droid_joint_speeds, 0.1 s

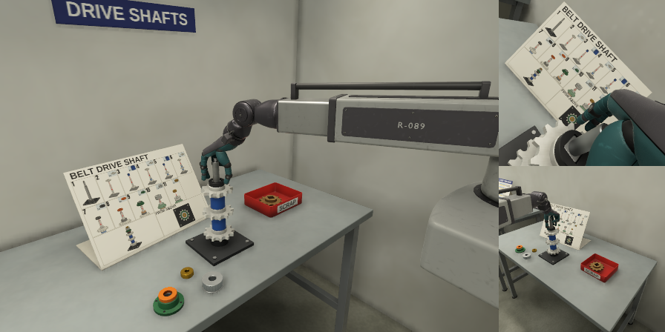R joints -25 88 107 0 -51 -1, 673 312 234, 0 -1 -100, 90 44 0, 61, tips 15 10 122, 24 87 123, 6 85 123, -8 31 78, -18 32 70. Torso joints 693. Base. Camera -82 680 560, 79 -51 -33, -55 -84 -1

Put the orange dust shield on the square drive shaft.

[-0.03, 0.37, -0.007, -0.02, -0.37, 0.04, 0.39, -0.009, -0.053, 0.010, 0.000, 0.020, 0.000, 0.000, 0.012, 0.010, -0.010, 0.001, 0.013, -0.011, -0.002, 0.009, 0.000, 0.000, 0.000, 0.00]
